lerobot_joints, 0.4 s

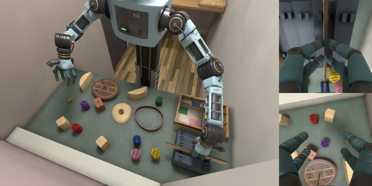R joints 23 47 -24 127 -142 94 -48, 491 -241 1174, 50 -1 -87, -1 -100 0, 63, tips 19 -40 131, 19 40 131, -19 40 131, -19 -40 131. L joints 20 55 -17 61 -121 73 -6, 461 561 983, 13 2 -99, 98 16 13, 0, tips 19 7 130, 19 -8 130, -19 -8 131, -19 7 130. Torso joints 925. Base. Camera 731 388 1769, -49 -29 -82, -47 88 -3
{"right_j1.pos": 23.3, "right_j2.pos": 47.2, "right_j3.pos": -24.2, "right_j4.pos": 126.5, "right_j5.pos": -142.0, "right_j6.pos": 94.4, "right_j7.pos": -47.9, "right_grip.pos": 57, "right_thumb_x.pos": 18.6, "right_thumb_y.pos": -39.8, "right_thumb_z.pos": 131.1, "right_index_x.pos": 18.6, "right_index_y.pos": 39.9, "right_index_z.pos": 131.3, "right_middle_x.pos": -18.6, "right_middle_y.pos": 39.9, "right_middle_z.pos": 131.3, "right_ring_x.pos": -18.6, "right_ring_y.pos": -40.1, "right_ring_z.pos": 131.1, "left_j1.pos": 19.5, "left_j2.pos": 55.3, "left_j3.pos": -16.7, "left_j4.pos": 61.4, "left_j5.pos": -121.0, "left_j6.pos": 72.7, "left_j7.pos": -5.7, "left_grip.pos": 0, "left_thumb_x.pos": 18.7, "left_thumb_y.pos": 6.8, "left_thumb_z.pos": 129.8, "left_index_x.pos": 18.6, "left_index_y.pos": -7.6, "left_index_z.pos": 130.2, "left_middle_x.pos": -18.6, "left_middle_y.pos": -7.6, "left_middle_z.pos": 130.6, "left_ring_x.pos": -18.6, "left_ring_y.pos": 6.9, "left_ring_z.pos": 130.3, "t1.pos": 925.3, "forward.pos": 0.0, "left.pos": 0.0, "turn_left.pos": 0.0}

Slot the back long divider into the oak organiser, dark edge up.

{"right_j1.pos": 23.2, "right_j2.pos": 47.3, "right_j3.pos": -24.0, "right_j4.pos": 126.8, "right_j5.pos": -141.9, "right_j6.pos": 94.5, "right_j7.pos": -47.8, "right_grip.pos": 57, "right_thumb_x.pos": 18.6, "right_thumb_y.pos": -40.2, "right_thumb_z.pos": 131.2, "right_index_x.pos": 18.6, "right_index_y.pos": 39.8, "right_index_z.pos": 131.4, "right_middle_x.pos": -18.6, "right_middle_y.pos": 39.8, "right_middle_z.pos": 131.4, "right_ring_x.pos": -18.6, "right_ring_y.pos": -40.1, "right_ring_z.pos": 131.4, "left_j1.pos": -15.5, "left_j2.pos": 69.4, "left_j3.pos": 3.8, "left_j4.pos": 84.0, "left_j5.pos": -109.2, "left_j6.pos": 69.3, "left_j7.pos": 2.2, "left_grip.pos": 0, "left_thumb_x.pos": 18.7, "left_thumb_y.pos": -17.8, "left_thumb_z.pos": 114.0, "left_index_x.pos": 18.6, "left_index_y.pos": 29.0, "left_index_z.pos": 101.3, "left_middle_x.pos": -18.6, "left_middle_y.pos": 30.0, "left_middle_z.pos": 100.6, "left_ring_x.pos": -18.6, "left_ring_y.pos": -29.8, "left_ring_z.pos": 101.1, "t1.pos": 924.9, "forward.pos": -0.1, "left.pos": 0.0, "turn_left.pos": 0.0}
